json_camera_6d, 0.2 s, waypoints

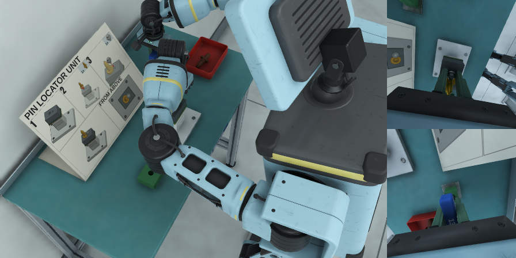R -131 -252 1443, 1 53 85, -89 -38 25, 20. L -59 -102 1289, 1 54 84, 89 38 -25, 21. Base. Camera 2023, 0 -54 -84
{"right": {"position": [-0.131, -0.252, 1.443], "rotation": [-0.457, 0.755, -0.471, -0.890, -0.383, 0.249], "gripper": 0.020}, "left": {"position": [-0.059, -0.102, 1.289], "rotation": [0.455, -0.751, 0.478, 0.890, 0.381, -0.249], "gripper": 0.021}, "base": [0.000, 0.000, 0.000]}

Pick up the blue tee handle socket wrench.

{"right": {"position": [-0.131, -0.252, 1.443], "rotation": [-0.457, 0.754, -0.471, -0.889, -0.383, 0.250], "gripper": 0.000}, "left": {"position": [-0.059, -0.103, 1.289], "rotation": [0.462, -0.748, 0.476, 0.887, 0.387, -0.253], "gripper": 0.048}, "base": [0.000, 0.000, 0.000]}
